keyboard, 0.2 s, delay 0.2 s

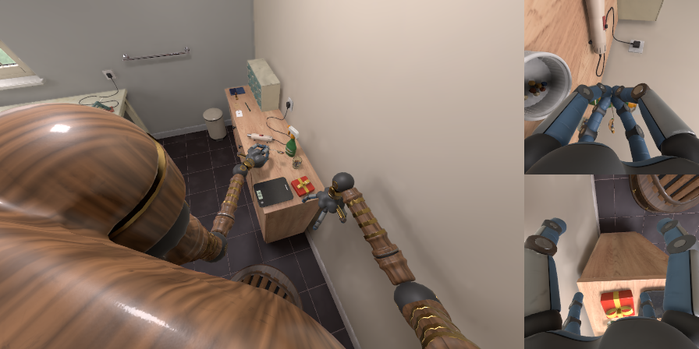R 325 881 374, 0 100 0, -85 0 52, 195, tips 0 -110 179, 109 0 179, 0 109 179, -109 0 179. L 21 845 787, 50 25 83, -57 -63 53, 4, tips 0 11 178, 11 0 178, 0 -12 178, -11 0 178. Camera 968, 0 82 57, 100 0 0

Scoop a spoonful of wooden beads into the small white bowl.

L> a29 f7 w3 x4
